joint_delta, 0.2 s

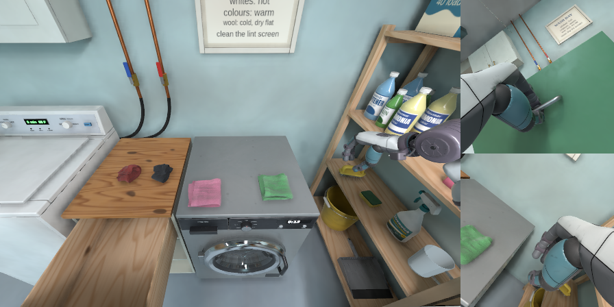R joints 22 61 4 119 58 -68 15, 630 -439 1081, 16 3 -99, 97 18 17, 27, tips 21 34 153, 30 82 154, 6 82 154. L joints 27 71 -112 98 -91 -108 153, 228 468 740, 87 0 -50, -50 0 -87, 0, tips 22 -47 152, 28 -60 152, 5 -56 152. Torso joints 531. Base. Head 0 40. Camera 160 0 1517, 76 0 -64, 0 -100 0

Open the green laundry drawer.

R498500501500500500500499t500500500i500500500m500500500 L499504498503499501500500t502475490i501512494m501505497 B500500500
